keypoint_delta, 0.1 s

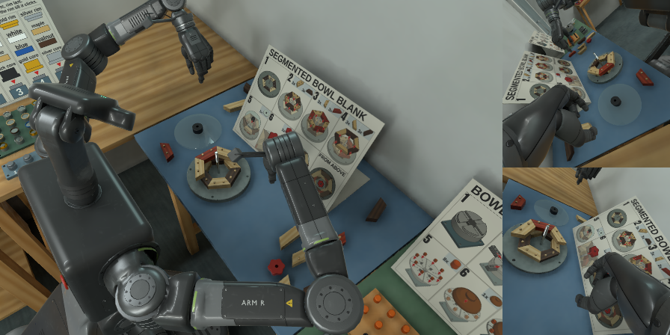R 46 796 603, 1 100 -2, -4 2 100, 21, tips 15 22 124, 15 73 126, 6 43 74, -10 40 66, -21 39 60. L -175 766 957, 0 100 0, -59 0 81, 22, tips 15 -21 124, 15 -72 125, 6 -44 74, -10 -40 66, -21 -39 60. Base. Camera 931, -1 79 61, 100 1 0

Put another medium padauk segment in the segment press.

R536502466489500503480500493t500500500i500500500m500500499r500500500l500500500 L500500500503501497497501504t500500500i500500500m500500500r500500499l500500500 B500500500
